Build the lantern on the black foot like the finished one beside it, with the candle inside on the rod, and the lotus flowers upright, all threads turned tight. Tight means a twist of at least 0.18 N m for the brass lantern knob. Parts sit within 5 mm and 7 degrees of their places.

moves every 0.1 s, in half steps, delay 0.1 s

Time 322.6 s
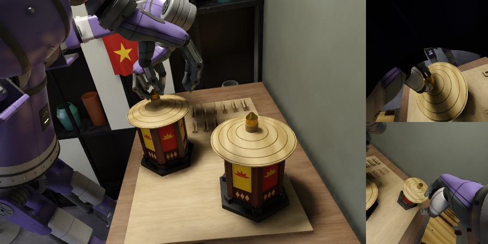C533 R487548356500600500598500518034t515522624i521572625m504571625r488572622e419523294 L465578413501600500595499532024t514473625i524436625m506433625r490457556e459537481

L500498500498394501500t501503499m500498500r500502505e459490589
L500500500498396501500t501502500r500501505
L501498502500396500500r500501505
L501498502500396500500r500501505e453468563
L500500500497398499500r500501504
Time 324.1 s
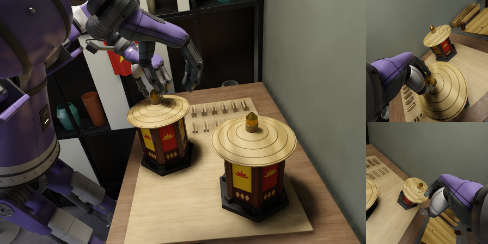C533 R487548356500600500598500518034t515522624i521572625m504571625r488572622e419523294 L465578414500600501401500514030t515475624i524431625m506431625r490460566e450514493

L500500500501396502500e525478395
L500500500503396501500e510464396
L499500498503412501500
L497500499502450499500
hold
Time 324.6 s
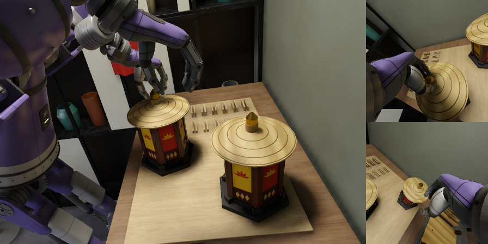C533 R487548356500600500598500518034t515522624i521572625m504571625r488572622e419523294 L465578413499600500424499435030t515475624i524431625m506431625r490460566e455508468

L499500503500498500500
hold
Lt500496500i500505500m500505500
L502502499t500495500e497494499
L502504499497500499500i500505500m500505500
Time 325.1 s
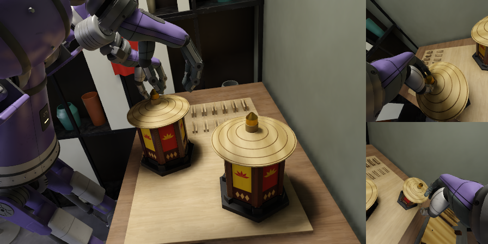C533 R487548356500600500598500518034t515522624i521572625m504571625r488572622e419523294 L465578414499600501426500433026t515474624i524433626m506433625r490460566e455508467

L502502499t500496500i500506500m500505500
Lt500499500i500506500m500501500
Lt501492498i499504499m500504498r500500499
Lt502480494i498508497m500509496r500500497
Lt503475491i498510496m500512495
Lt502479493i498509497m500510496r500500497
